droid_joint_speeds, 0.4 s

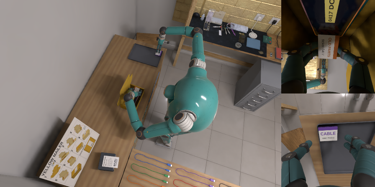R joints 32 96 -40 87 98 -72 -88, 377 -577 85, 2 0 -100, 0 100 0, 86, tips 0 -52 145, 12 50 147, -12 51 147. L joints 51 31 -44 91 84 -63 -136, 442 -50 57, -5 -74 -68, 100 -7 0, 45, tips 0 31 145, 12 -31 147, -12 -31 146. Torso joints 481. Base. Camera 199 719 1510, 12 -46 -88, -95 -32 4

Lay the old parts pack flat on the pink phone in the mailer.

[0.00, 0.00, 0.00, 0.00, 0.00, 0.00, 0.00, 0.32, 0.000, 0.000, 0.000, 0.000, 0.000, 0.000, 0.000, 0.000, 0.000, 0.21, 0.07, -0.12, 0.10, -0.16, -0.24, 0.33, 0.76, 0.000, 0.000, 0.000, 0.000, 0.000, 0.000, 0.000, 0.000, 0.000, 0.000, 0.000, 0.000, 0.000]
